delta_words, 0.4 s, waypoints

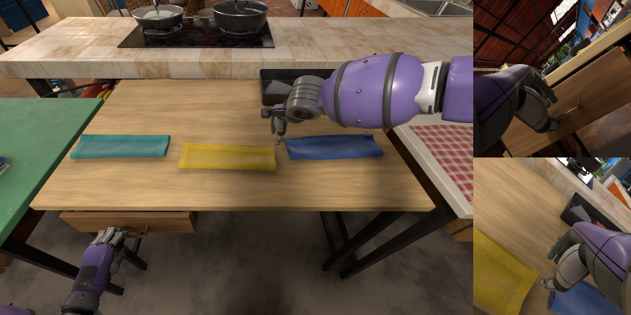R 123 432 469, 0 100 0, -4 0 100, 32, tips 15 23 125, 21 71 125, 4 70 125, -12 71 122. L -302 569 196, 0 70 72, 0 72 -70, 27, tips 15 -26 125, 21 -68 125, 4 -68 125, -12 -68 122. Base. Head 0 49. Camera 1306, 0 75 66, 100 0 0

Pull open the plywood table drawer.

R open 1t500500500i500500500m500500500r500500501 L down 27 away 29 tipaway 0 close 1t500500500i500500501m500499500 B500500500 E500500
